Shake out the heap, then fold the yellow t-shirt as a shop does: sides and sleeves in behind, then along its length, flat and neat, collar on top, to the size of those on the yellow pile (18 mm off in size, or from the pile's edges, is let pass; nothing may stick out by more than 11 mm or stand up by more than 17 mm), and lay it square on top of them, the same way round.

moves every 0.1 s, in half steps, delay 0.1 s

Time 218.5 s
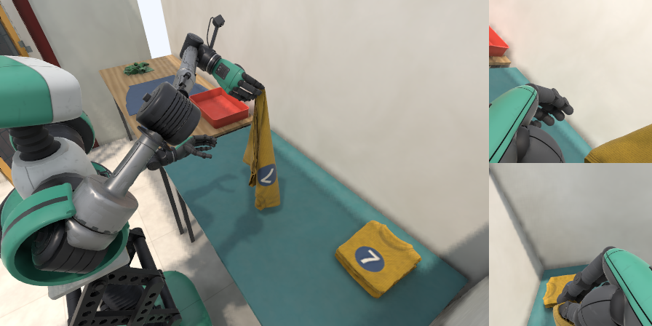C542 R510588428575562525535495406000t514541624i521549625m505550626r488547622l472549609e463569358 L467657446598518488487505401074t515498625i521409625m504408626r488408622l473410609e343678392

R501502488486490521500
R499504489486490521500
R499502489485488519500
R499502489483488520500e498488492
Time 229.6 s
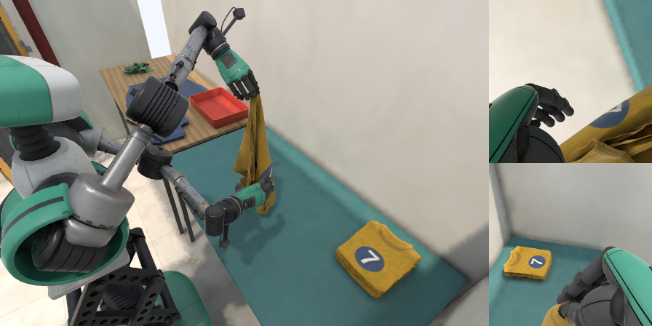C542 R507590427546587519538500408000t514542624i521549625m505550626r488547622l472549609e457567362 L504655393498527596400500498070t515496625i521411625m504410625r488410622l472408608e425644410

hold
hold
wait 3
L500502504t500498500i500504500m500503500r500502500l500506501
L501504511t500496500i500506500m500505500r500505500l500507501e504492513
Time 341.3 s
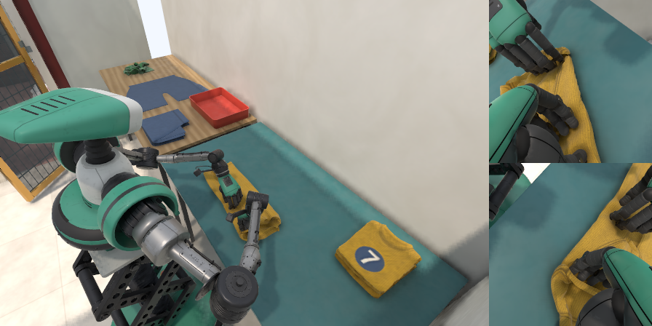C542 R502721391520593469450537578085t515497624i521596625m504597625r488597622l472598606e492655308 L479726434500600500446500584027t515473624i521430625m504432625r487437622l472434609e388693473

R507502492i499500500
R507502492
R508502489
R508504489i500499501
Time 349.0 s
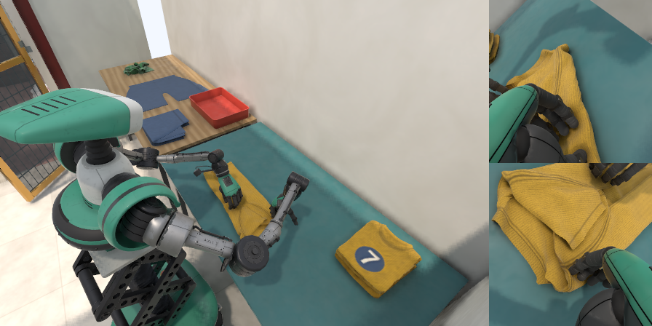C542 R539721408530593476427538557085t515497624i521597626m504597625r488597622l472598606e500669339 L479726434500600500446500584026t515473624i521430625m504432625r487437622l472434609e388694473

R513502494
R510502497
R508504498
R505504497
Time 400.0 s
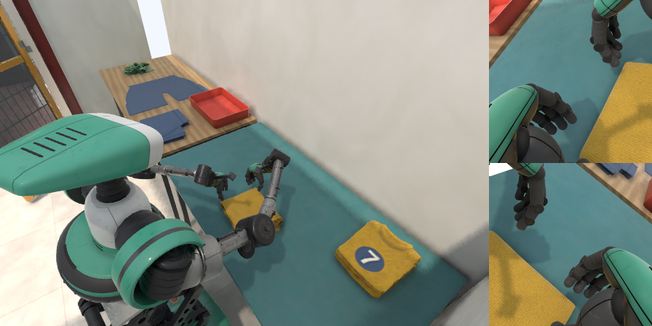C542 R508713449493599488433504574044t515517625i521576626m504576625r488577622l472579609e505671361 L475712436514599494489495401045t515483624i521424625m504423625r488423621l473421609e392687453

R488512513497500499500 L499514503498468496500e529444532
R490514512 L500516500498470496500e529454522
R491512509 L500516500498474496500e522468513
R494510505500500500500 L500512500499478498500e519476506
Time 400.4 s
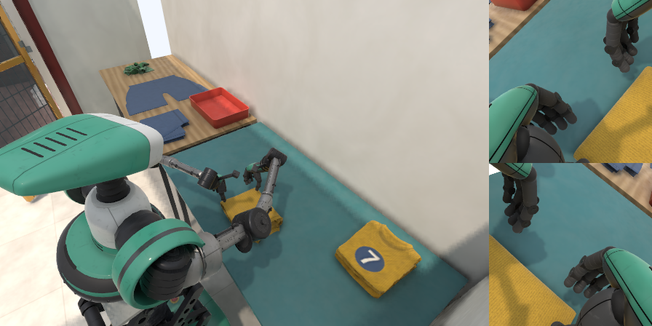C542 R506715452493599485433506574044t515517625i521576626m504576625r488577622l472579609e503670364 L475715437518598496512494401045t515483624i521424625m504423625r488423621l473421609e398676459

R496510504498500501500 L500510500497484499500e514484502
R497506504 L500508500497490499500e508490503
R498506501
hold
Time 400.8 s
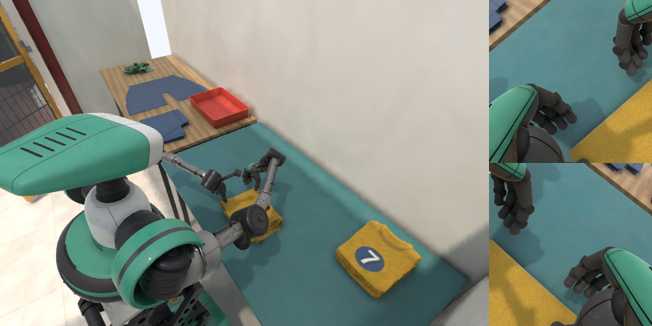C542 R505717453493599485433506574044t515517625i521576626m504576625r488577622l472579609e501669366 L475717437520598498524493403045t515483624i521424625m504423625r488423621l473421609e401672460

hold
hold
hold
R500504500 L500504500
R500508500 L500508500
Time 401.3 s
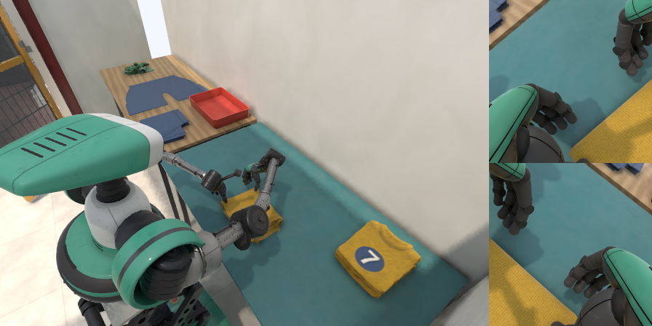C542 R505717453493599485433506574044t515517625i521576626m504576625r488577622l472579609e501669366 L475717437520598498525493403045t515483624i521424625m504423625r488423621l473421609e401672460

R500514500 L500514500
R500518500 L500518500
R498520501 L501520502502498499500
R499522503499498498500 L501522502
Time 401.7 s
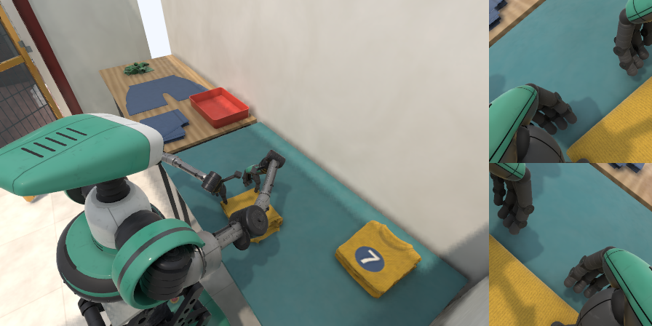C542 R505720453492599485433506574044t515517625i521576626m504576625r488577622l472579609e500670366 L475720437520598498525493403045t515483624i521424625m504423625r488423621l473421609e400674460

R501522502 L501520502
R501518502 L501518502
R500514500 L500514500
R500510500 L500510500
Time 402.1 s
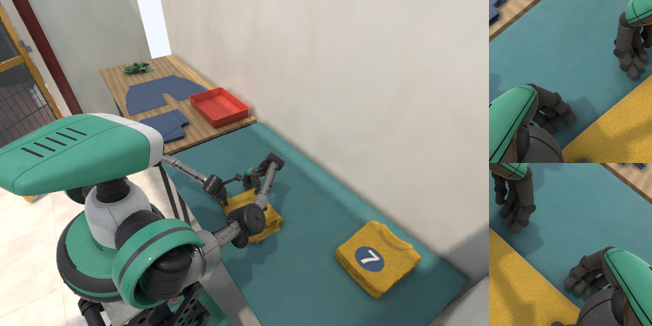C542 R505724454493599484432507573044t515517625i521576626m504576625r488577622l472579609e499669368 L476724438520598498525493403045t515483624i521424625m504423625r488423621l473421609e400675459

L500506500
L500504500
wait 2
R500504500 L500504500
R499508498 L502508499t500499501
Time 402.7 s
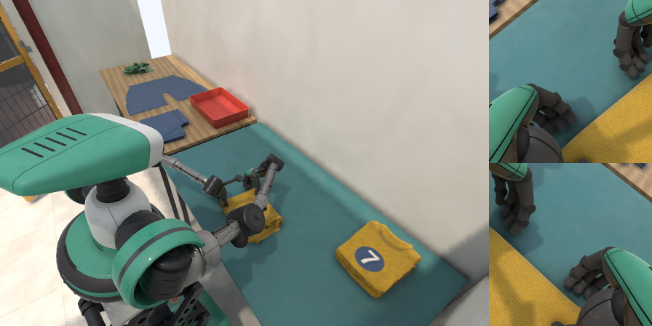C542 R505724454493599484432507573044t515517625i521576626m504576625r488577622l472579609e499670368 L476724438520598498525493403045t515483624i521424625m504423625r488423621l473421609e400675459

R499514498 L502514499
R499516498 L502516499
R499516498 L502514499
R499514498
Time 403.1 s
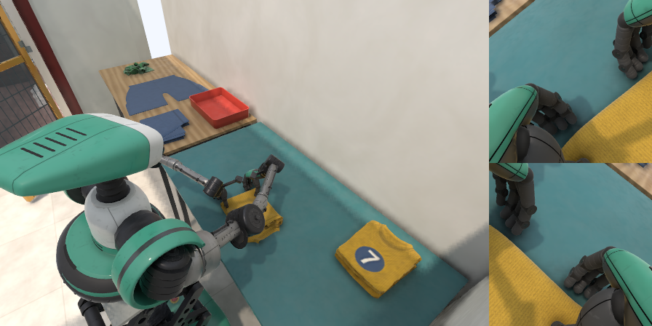C542 R505726453493599484432507573044t515517624i521576626m504576625r488577622l472579609e498670368 L476726438520598498525493404044t515482625i521424625m504423625r488423621l473421609e400676459

Rt500501500
hold
R502510499 L501508502t500501500
Rm500501501
hold
Rt501502500 Lt501501499
Rm500502501
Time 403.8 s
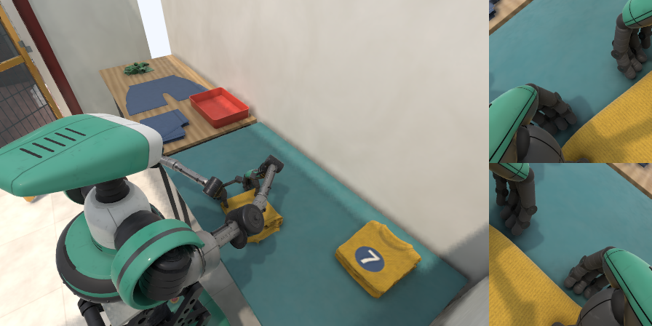C542 R505726453494599484432507573044t515517624i521576626m504576625r488577622l472579609e498670368 L476726438520598498525493404044t515483624i521424625m504423625r488423621l473421609e400676459

R502508499
Rt500504500i500498500m500499500r500498500l500498500 L502506499t500498500i500502500m500503500r500503500l500502500
R503510496t501507499i500496499r500493500l500493500 Lt500492500i500504500r500506500l500506500
Rt501514498i500492499m500496499l500493500 L503506496t501483498i500509499m500505499r500506500
R504508496t502525494i500487497m500493498r500495500l500495500 L503506496t502472493i500515497m500508498r500505500l500505500
R503508496t502525493i500488497m500492498r500497500l500497500 L502508499t500501501i500501500m500502500r500502500l500502500
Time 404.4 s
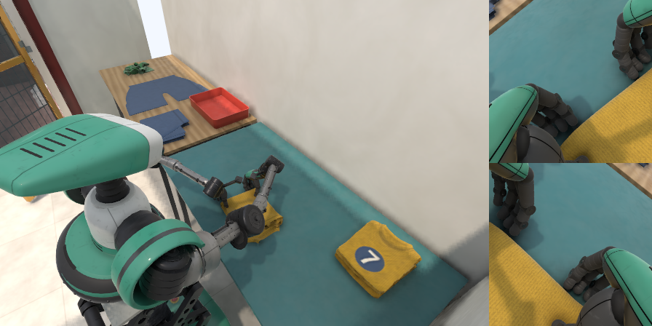C542 R505726453494599484432507573037t515521624i521571625m504574625r488571622l472573609e498670368 L476726437520598498525493403035t515477624i521428625m504426625r488428621l472426609e400676458

R503508496t502528490i500486496m500490498r500496500l500496500 L502506499t499506502i500498501r500503500l500503500
Rt502520492i500488497m500491499r500495500l500495500 L501506497t500498500i500503500m500502500r500506500l500506500
R504506496t501513495r500495500l500495500 L502508495t501484495i500512497m500506498
R504508496t501511496m500495500r500495500l500495500 L502508495t502475490i499517495m500509497
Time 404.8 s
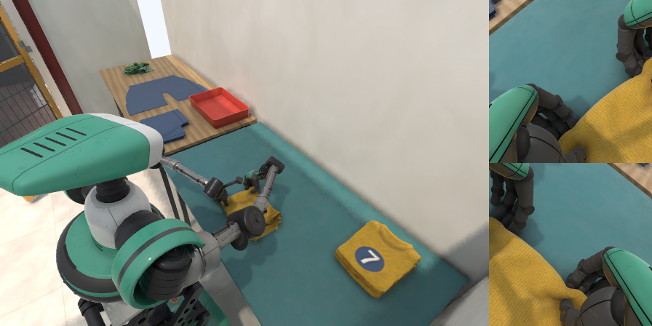C542 R505727452494599484432507573005t517543619i521562623m504564623r488566622l472568609e499671367 L476726437521598498525493404022t516468623i521433625m504430625r488432622l472430609e401676458

R504508496t500509497i499490498r500495500l500495500 L500506496t502476490i499515495m500508498r500503500l500502500
R504508496i499489498m500495499r500496500 L501506497m500507499r500503500l500503500
R505510493m500495499r500496500l501497500 L503506496t502482492i500515495r500503500l500503500
R505510493t500513495i500487496m500494499l501497500 L502508495t502482491i500517494m501507498r500503500l500504500
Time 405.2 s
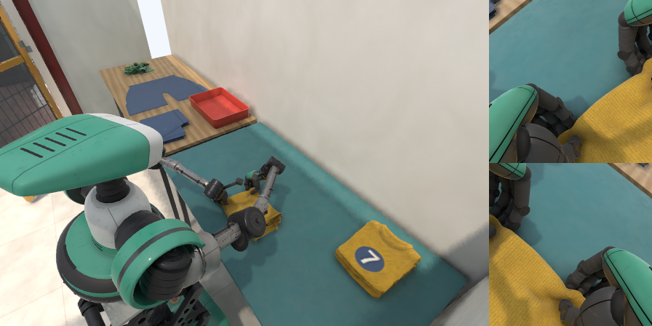C542 R506727452493599484432507573004t517543620i521561624m504562624r488560622l472562609e499671366 L477727436520598498525493404004t517456619i521438624m504437623r488437622l472435609e402677458

R506508495t501515494i500486495m500493498r500498500 L502508495t502481491i499518494m501507498r500503500
R506508495t501518492i499484495m500492498r500498500l500498500 L502506495m500508498r500503500l500503500
R506510495t502522489i499482493m501491497l500498500 L504508494t501480490i499519494
R506510495t502523489i499481493r500498500 L503508492t502479489i500520493m500509497r500502500l500502500
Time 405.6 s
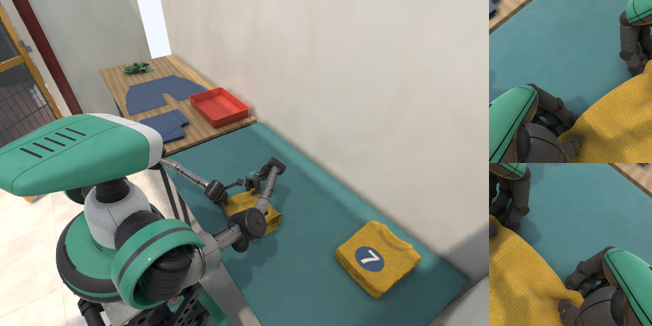C542 R506727451493599485432507573003t518542621i521561625m504560624r488558622l473559609e500672366 L477727435520598499525494404003t517455620i521438625m504438624r488441622l472439609e402677457

R506510495t502524488i499480492m501491496r500498500l500498500 Lr500502500
R505510493 L502508495i498521492m501509497l500502500
R505510493i500479492m500490496r500498500 L502508495t501478489
R508510494l500499500 L502508495r500501500
